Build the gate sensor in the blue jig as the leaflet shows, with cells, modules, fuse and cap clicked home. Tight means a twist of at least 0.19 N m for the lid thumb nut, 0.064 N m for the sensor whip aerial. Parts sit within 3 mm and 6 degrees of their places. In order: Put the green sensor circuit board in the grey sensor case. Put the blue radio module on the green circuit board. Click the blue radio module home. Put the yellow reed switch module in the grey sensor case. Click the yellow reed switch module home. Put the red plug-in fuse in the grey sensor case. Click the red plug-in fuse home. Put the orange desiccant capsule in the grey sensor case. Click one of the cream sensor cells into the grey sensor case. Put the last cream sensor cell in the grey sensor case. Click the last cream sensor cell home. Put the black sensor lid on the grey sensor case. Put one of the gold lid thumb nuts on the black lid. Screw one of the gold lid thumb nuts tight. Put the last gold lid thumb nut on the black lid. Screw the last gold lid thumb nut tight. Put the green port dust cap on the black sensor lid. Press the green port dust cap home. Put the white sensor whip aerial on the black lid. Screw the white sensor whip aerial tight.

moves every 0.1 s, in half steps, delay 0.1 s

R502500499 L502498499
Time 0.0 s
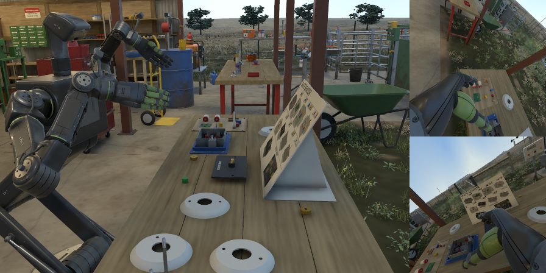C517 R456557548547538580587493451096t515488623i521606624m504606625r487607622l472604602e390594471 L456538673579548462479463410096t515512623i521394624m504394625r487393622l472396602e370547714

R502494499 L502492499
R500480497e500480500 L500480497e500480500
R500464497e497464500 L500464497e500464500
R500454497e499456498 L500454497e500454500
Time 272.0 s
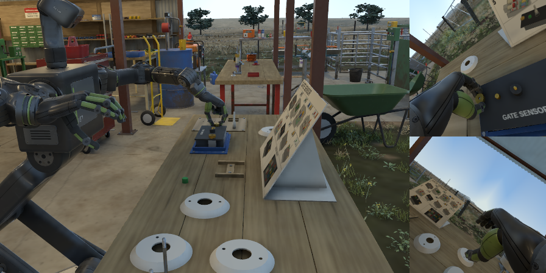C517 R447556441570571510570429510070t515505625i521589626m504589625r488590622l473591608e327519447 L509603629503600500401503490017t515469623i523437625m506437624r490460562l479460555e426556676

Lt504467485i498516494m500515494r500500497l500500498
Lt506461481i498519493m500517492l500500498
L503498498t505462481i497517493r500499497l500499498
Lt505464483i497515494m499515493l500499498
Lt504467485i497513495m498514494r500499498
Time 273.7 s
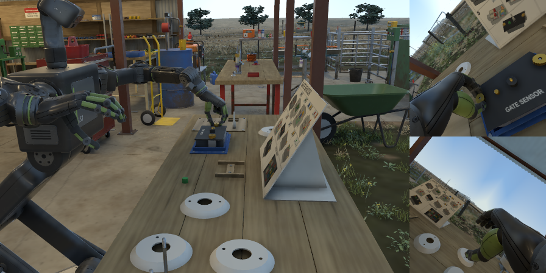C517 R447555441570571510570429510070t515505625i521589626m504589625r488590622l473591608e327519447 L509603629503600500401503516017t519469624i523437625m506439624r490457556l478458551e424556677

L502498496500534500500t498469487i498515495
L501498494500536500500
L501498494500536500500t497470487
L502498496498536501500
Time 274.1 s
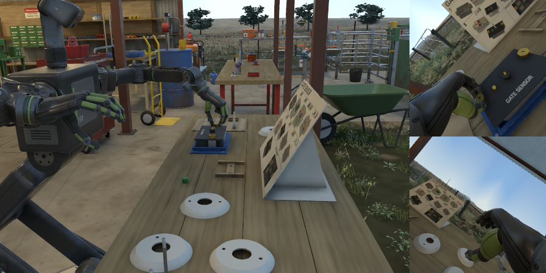C517 R447555441570571510570429510070t515505625i521589626m504589625r488590622l473591608e327519447 L509603629503600499408503539016t520468624i523436625m505439624r490457556l478458551e422556678

L501498494498536501500t495472488
L501498494499536498500
L501498494500536500500t493473489m501509496
L501498494500534500500
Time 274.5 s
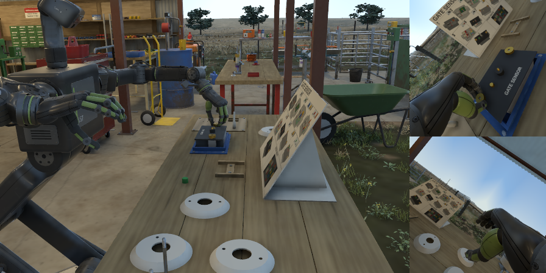C517 R447555441570571510570429510070t515505625i521589626m504589625r488590622l473591608e327519447 L509603629503600498421504561015t521468624i523436625m505440624r490457556l478458551e423556677

L501498494500522500500t491473489i499515495
hold
Lt490474489i499511496
L502498499500502500500t490475490i499509497
Lt489476490
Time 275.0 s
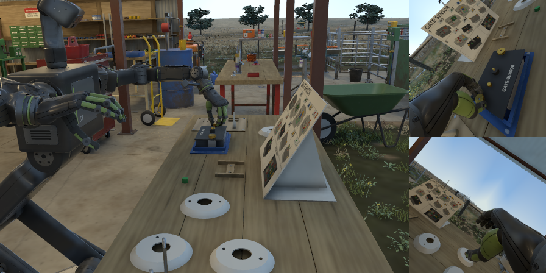C517 R447556441570571510570429510070t515505625i521589626m504589625r488590622l473591608e327519447 L509603628502600497429504570015t519468624i524439625m505437625r490457556l478458551e425557677

Lt489477490i499508497m501510495
Lt494483494i499506498m500508497
Lt497494498i499502499m500503499
Lt501501500i500499500m499500500
Lt500503500i500496500m500497500
Lt500503500i500496500m500496500
L503500500t499502500
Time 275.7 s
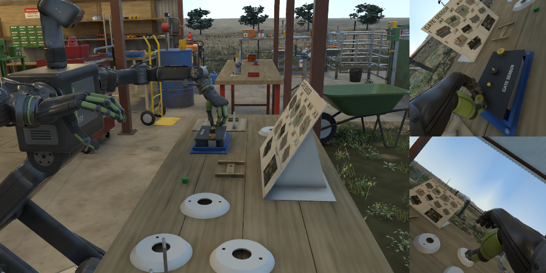C517 R447556441570571510570429510070t515505625i521589626m504589625r488590622l473591608e327519447 L509603628502600497429504570019t520471624i524437624m505436625r490457556l478458551e425557677

Li500499500m500499500
Lt499501500
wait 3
Lt499501500r500501502l500501501
Lt497501500i500499500m501499500r500502504l501503503
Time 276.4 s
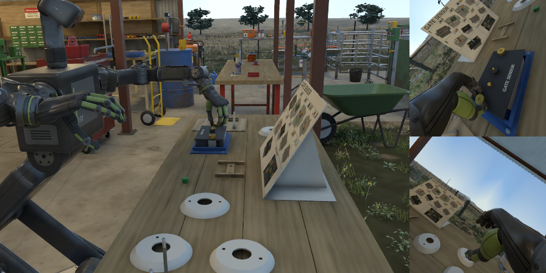C517 R447556441570571510570429510070t515505625i521589626m504589625r488590622l473591608e327519447 L509603628502600497429504571025t519473624i524434624m505433625r490457556l478458551e425557677

Li500498500r500501503l501502505
Lt497500500i500498501r500501506l501501503
L500500500500498500500l500500502
L502498499500486500500r500501505l500500502
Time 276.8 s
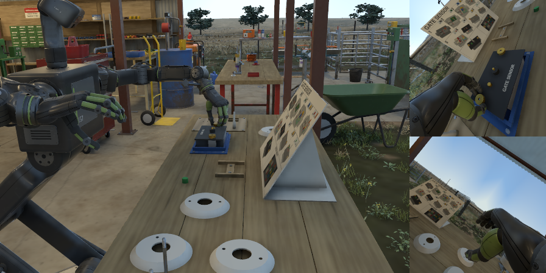C517 R447556441570571510570429510070t515505625i521589626m504589625r488590622l473591608e327519447 L509603628502600497429504570027t516474624i524432625m506432625r490459563l478461555e425557677

L502498499500474500500r500500502
L502498499500468500500r500500502l501500502
L502500499500466500500l501500502
L500500500500466500500
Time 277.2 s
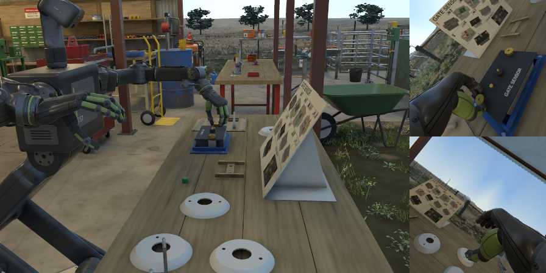C517 R447556441570571510570429510070t515505625i521589626m504589625r488590622l473591608e327519447 L510603628503600498415503553027t516474624i524432625m506432625r490460566l479461558e423557678

L500498500500466500500l500500502
L502498499500466500500
L502498499500466500500
L502500499500466500500
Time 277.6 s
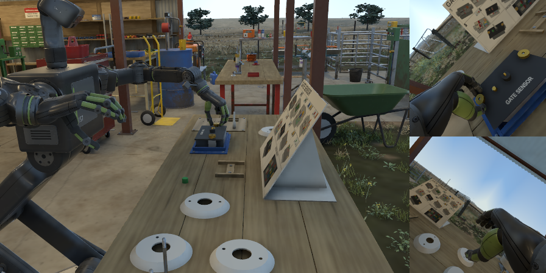C517 R447556441570571510570429510070t515505625i521589626m504589625r488590622l473591608e327519447 L509603629503600499405504530027t516474624i524432625m506432625r490460566l478461560e422556678

L502500499500466500500
L503500500500466500500
L503498500500466500500
L502500499500466500500
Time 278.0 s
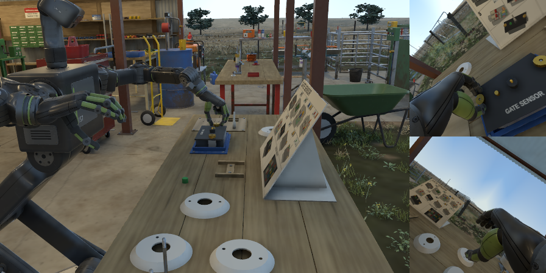C517 R447556441570571510570429510070t515505625i521589626m504589625r488590622l473591608e327519447 L510603629504600500400504508027t516474624i524432625m506432625r490460566l478461560e423557677

L502500499500470500500e517494493
L502500499500482500500
hold
L500500500
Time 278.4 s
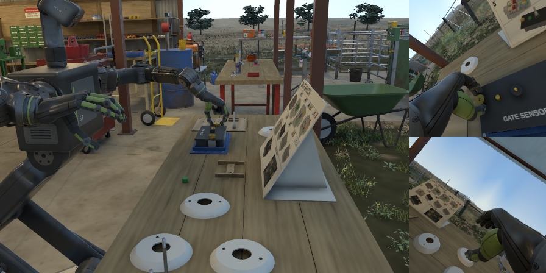C517 R447556441570571510570429510070t515505625i521589626m504589625r488590622l473591608e327518447 L510603628504600500401504490027t515474624i524432625m506432625r490460566l478461560e426556676

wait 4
Lt500496500i500505500m500504500
L500500500500500503500
Lt500499500m500504500
Lt500490498i499504499m500503499r500500499l501500499
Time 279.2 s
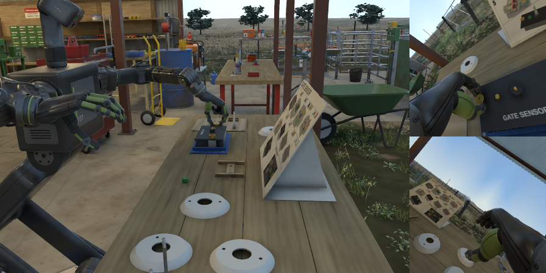C517 R447556441570571510570429510070t515505625i521589626m504589625r488590622l473591608e327518447 L509603629503600500400503491022t516472624i524436626m506435625r490460566l478461560e426556676

Lt501480493i498509496m500507496r500500497l501500497
L502500499t502476492i498510496m500508496
Lt502477492i498511496m500510496r500500497
Lt502475491i498513496m499511496r500500497l501499497
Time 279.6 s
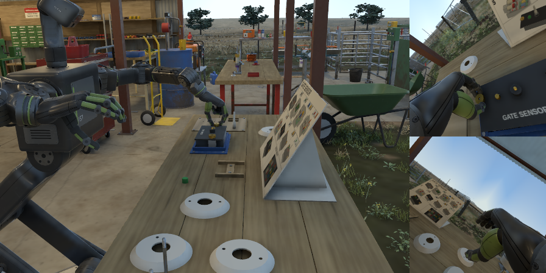C517 R447556441570571510570429510070t515505625i521589626m504589625r488590622l473591608e327518447 L509603628503600500400503491018t516470624i523437625m506437624r490460563l479461557e426556676

Lt502473490i498514496m499512496
Li498513496r500500497
Lt503470488i498515495m500512495r500499497l500500498
Lt503466485i497516494m500514494l500500498
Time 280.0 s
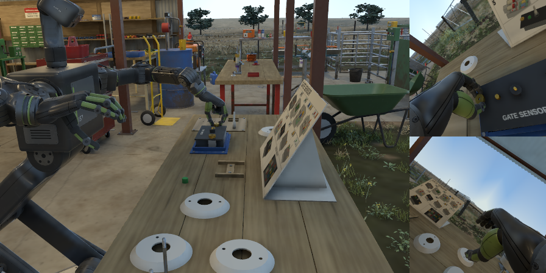C517 R447556441570571510570429510070t515505625i521589626m504589625r488590622l473591608e327518447 L509603628503600500400503491017t516470624i524438625m505438624r490460560l479460554e426556676

L501500502t503468486m500513494r500499497l500500498
Lt502470487i498514494l500499498
Lt502472489i498514495m500512495r500499498
Lt501473489m500511495
Lt501475490i498512496r500499499l500499499
Lt501476491i498512496m500510496r499499499
Lt501477491
Lt500477492i498511496m500509496
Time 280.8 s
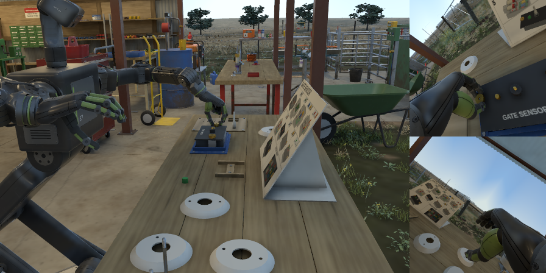C517 R447556441570571510570429510070t515505625i521589626m504589625r488590622l473591608e327518447 L509603628503600500400503491017t516469624i525438625m505438625r489457556l478458551e426556676

Lt500478492
L501500502500502500500
L501500502500512500500
L501500502500526500500t501477491i497511496
L501498502500532500500t501475490i497512496m501511495
L501500502500534500500t500474490
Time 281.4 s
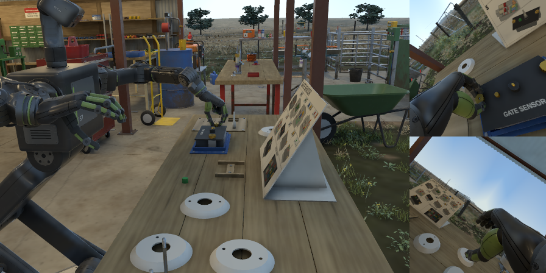C517 R447556441570571510570429510070t515505625i521589626m504589625r488590622l473591608e327518447 L509603629503600500400503506016t518469624i524438625m505437625r489457556l478458551e424556677

L503500500500536500500t499472489i497514495m500513494
L502500499500536500500t497472488
L502500499500534500500
L502500499500534500500m500511495
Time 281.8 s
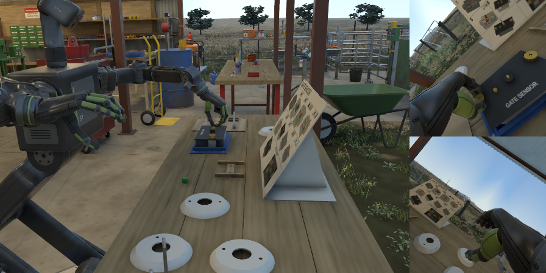C517 R447556441570571510570429510070t515505625i521589626m504589625r488590622l473591608e327518447 L509603629503600499404503528016t519469624i523437625m505439624r489457556l478458551e422556678

L500500497500534500500t496473489
L500500497500532500500
L500500497500522500500
Lt493474489i499517494m501509496
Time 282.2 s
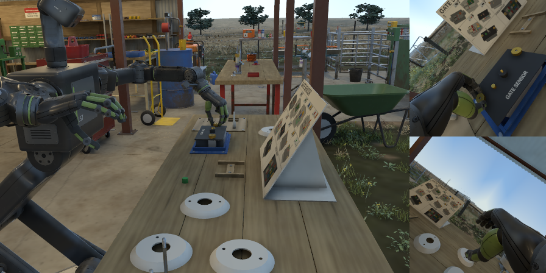C517 R447556441570571510570429510070t515505625i521589626m504589625r488590622l473591608e327518447 L509603629503600498413503549015t521468623i523436625m504440624r489457556l478458551e422556678

hold
Lt491474489m501508496
Lt495481493i498512496m501506497
Lt497493498i499504499m500502499
Lt500501500i499499500m500499500
Lt500503500i500497500m500497500
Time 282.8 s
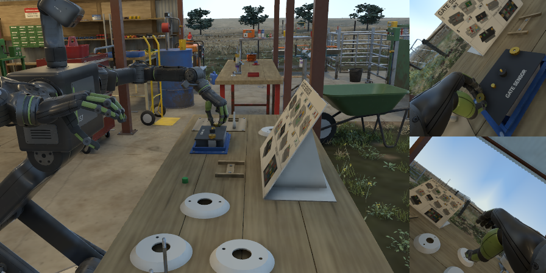C517 R447556441570571510570429510070t515505625i521589626m504589625r488590622l473591608e327518447 L509603629503600498414504550016t521469624i524436626m505440624r489457556l478458551e422556678

Lt500503500i500497500m500496500
hold
hold
hold
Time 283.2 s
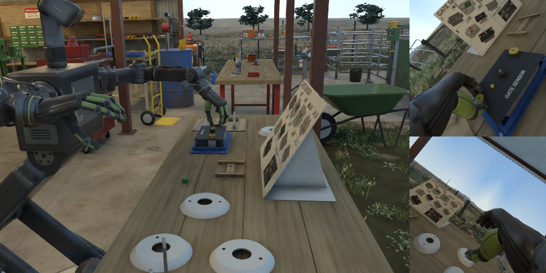C517 R447556441570571510570429510070t515505625i521589626m504589625r488590622l473591608e327518447 L509603629503600498414503551023t521472624i524432626m505435624r489457556l478458551e422556678

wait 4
L498464487500494500500t497503501i500498500m501497501r500502503l500501501
L493434470500490500500t496504501m501496501r500502506l501502505
L485448439500490500500t495503501m501496501r500501505l500502504
L480482411500490500500r500500503l501501506
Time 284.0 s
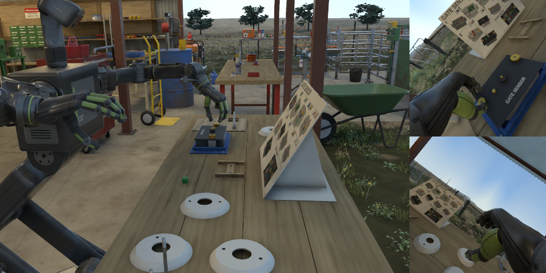C517 R447556441570571510570429510070t515505625i521589626m504589625r488590622l473591608e327518447 L508594624503600498412504547028t518475624i524431626m505432625r490459560l478460553e424555677

L478498398500490500500t498501500r500500502
L478498398500490500500m501499500l501500504
L476498399500490500500r500500502e557502469
L476500399499490498500r500500502e562500460
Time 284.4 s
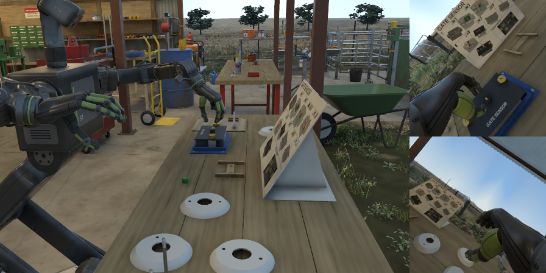C517 R447556441570571510570429510070t515505625i521589626m504589625r488590622l473591608e327518447 L504594605503600499409503541031t516476625i524430626m506431625r490459562l479461558e432556673

L476500399499492498500r500500502e568502451
L478500398498492501500r500500502e572504443
L476498399498490501500
L476498399500490500500
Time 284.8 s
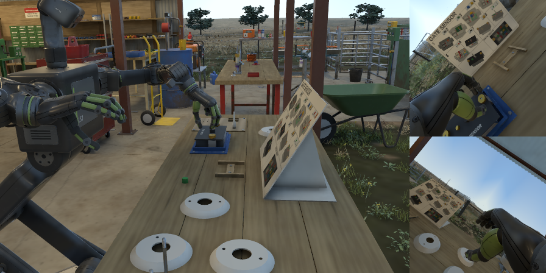C517 R447556441570571510570430510070t515505625i521589626m504589625r488590622l473591608e327518447 L499594580504600499406504534031t516476625i524430626m507430625r490459565l479461559e451557659

L476500399500490500500
L476500399498490501500
L477498400498492501500
L476498399500492500500e550494395
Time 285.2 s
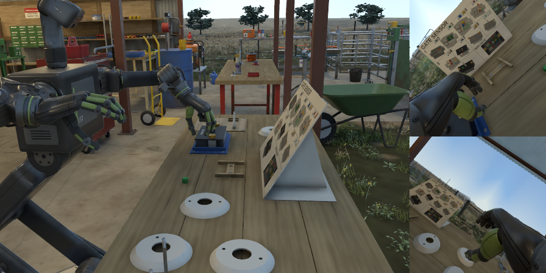C517 R447556441570571510570430510070t515505625i521589626m504589625r488590622l473591608e327518447 L494594558504600499404504527031t516476625i524430626m507430625r490459565l479461559e465557638

L476500399499490498500e541490386
L476500402499490498500
L476500402500492500500
L476498402498492501500
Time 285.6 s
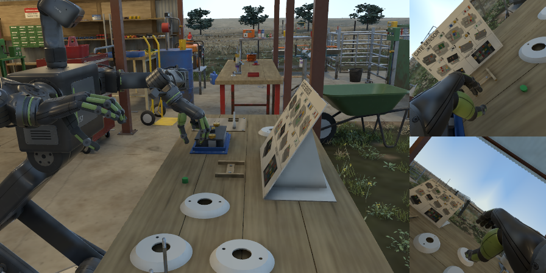C517 R447556440570571510570430510070t515505625i521589626m504589625r488590622l473591608e327519447 L489594536505600499402505520031t516476625i524430626m507430625r490459565l479461559e473556613

L477504403498490501500
L478516412500490500500e495504398
L485540442500494500500e492514431
L492558476499496498500e493530470
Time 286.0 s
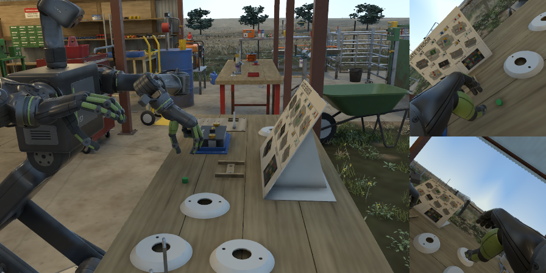C517 R447556440570571510570430510070t515505625i521589626m504589625r488590622l473591608e327518447 L485595517504600500401504514031t516476625i524430626m507430625r490459565l479461559e473557595

L498542497e497524492
L500514503
hold
hold
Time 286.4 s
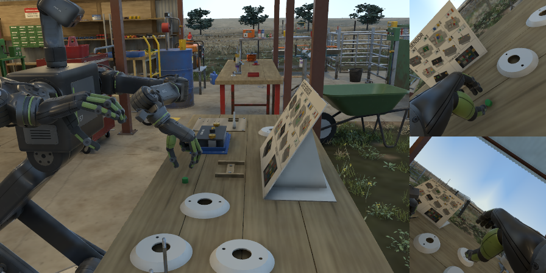C517 R447556441570571510570430510070t515505625i521589626m504589625r488590622l473591608e327518447 L484604514505600500401505512031t516476625i524430626m507430625r490459565l479461559e472561592

L500498500
hold
hold
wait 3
L501498504
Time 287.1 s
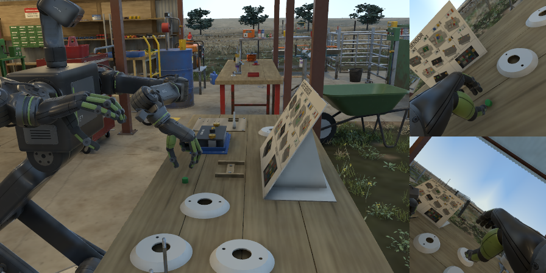C517 R447556441570571510570430510070t515505625i521589626m504589625r488590622l473591608e327518447 L484604514505600499401505512031t516476625i524430626m507430625r490459565l479461559e472561592

hold
hold
hold
L501520502500498500500
L502538503
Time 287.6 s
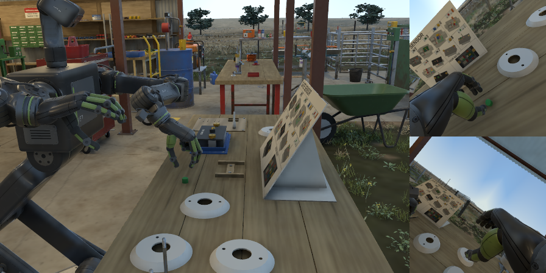C517 R447556441570571510570430510070t515505625i521589626m504589625r488590622l473591608e327518447 L484604514505600499401505512031t516476625i524430626m507430625r490459565l479461559e472561592

L501540502
L501532502498500501500
L500528503
L500524503
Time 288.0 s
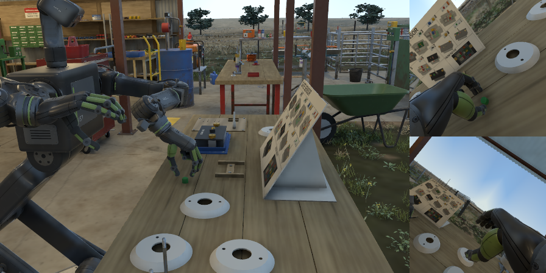C517 R447556441570571510570430510070t515505625i521589626m504589625r488590622l473591608e327518447 L484613514505600499401505512031t516476625i524430626m507430625r490459565l479461559e471566593

L500514503
hold
hold
hold
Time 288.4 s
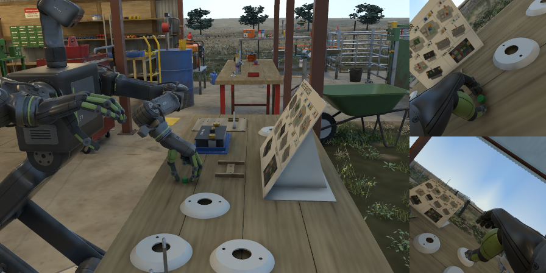C517 R447556441570571510570430510070t515505625i521589626m504589625r488590622l473591608e327518447 L484615514505600499401505512031t516476625i524430626m507430625r490459565l479461559e471567593

hold
hold
hold
L501500502
L501502502
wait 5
L500502500
hold
hold
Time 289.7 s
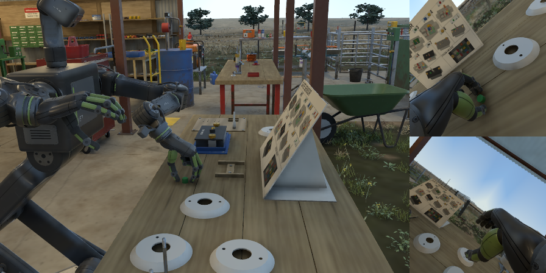C517 R447556441570571510570429510070t515505625i521589626m504589625r488590622l473591608e327518447 L484616514505600499401505512031t515476624i524430626m507430625r490459565l479461559e471568593

L501502502
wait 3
Lt500495500i499506500m500505500
L500500500
L502498499t500494500i500506500m500505500
L502496499t500495500i500506500m500505500
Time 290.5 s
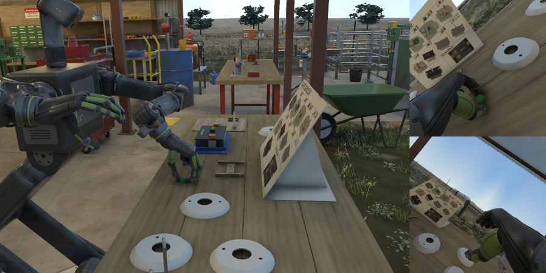C517 R447556441570571510570429510070t515505625i521589626m504589625r488590622l473591608e327518447 L484616514505600499401505512023t515473625i523436626m507434625r490459565l479461559e471568593

Lt500495500i500506500m500505500
Lt500495500i500507500m500505500
Lt500495500i500507500m500505500
Lt500500499i500501499m500505500
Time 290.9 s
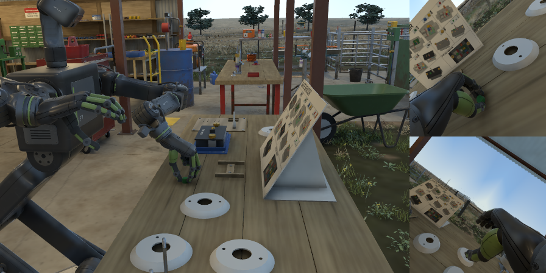C517 R447556441570571510570429510070t515505625i521589626m504589625r488590622l473591608e327518447 L484615514505600499401505512013t515469625i524442627m507440626r490459565l479461559e471567592

Lt501494498i499504498m500502499
Lt501488496i498505497m499503498r500500498l500500498
Lt502485496i499506498r500500497
Lt501489497l501500497
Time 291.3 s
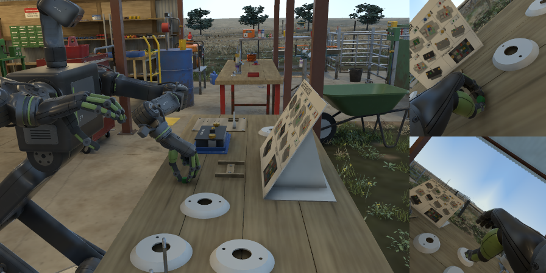C517 R447556441570571510570430510070t515505625i521589626m504589625r488590622l473591608e327518447 L484615514505600499401505512012t515468624i524442626m506441625r490459564l478460558e471567592

L501496502r500500497
L501484502m500504498r500500497l501499498
L500464503t501490497l500500498e504474499
L500436503i498507498r500499497l500500498
